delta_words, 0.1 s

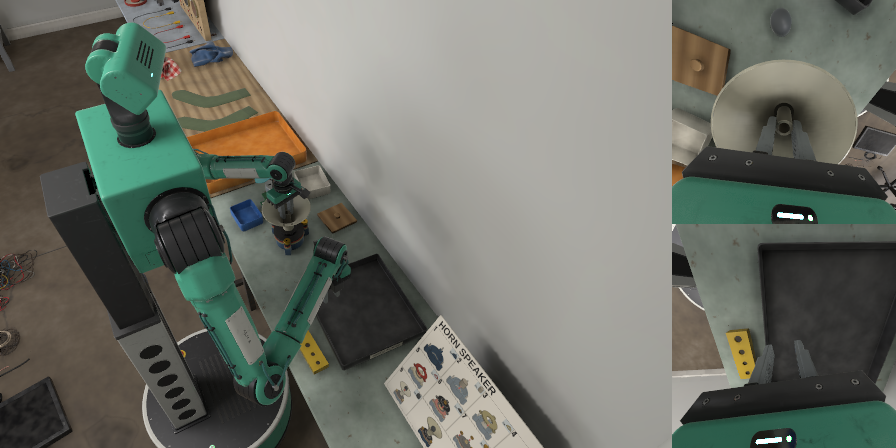R -15 1251 831, 0 100 0, 82 0 57, 31. L -168 1239 1160, 0 100 0, -73 0 -69, 23. Base. Camera 2183, 0 75 67, 100 0 0

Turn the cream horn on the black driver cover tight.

R right 0 tipaway 0 L right 0 cw 3 close 23 B500500500
